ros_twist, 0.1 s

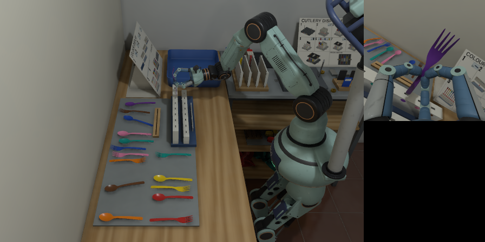R 558 -292 1052, 97 19 -16, 19 -98 -2, 6, tips 0 -14 132, 7 6 129, -7 6 130. Base. Camera 530 1086 1973, -1 -76 -65, -100 0 2

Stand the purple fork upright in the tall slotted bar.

twist: {linear: {x: 0.009, y: -0.002, z: -0.006}, angular: {x: 0.00, y: 0.00, z: 0.00}}
gripper: {position: 0.000}
thumb: {thumb_x: 0.000, thumb_y: 0.000, thumb_z: 0.000}
index: {index_x: 0.000, index_y: 0.000, index_z: 0.000}
middle: {middle_x: 0.000, middle_y: 0.000, middle_z: 0.000}
cmd_vel: {linear: {x: 0.000, y: 0.000}, angular: {z: 0.00}}
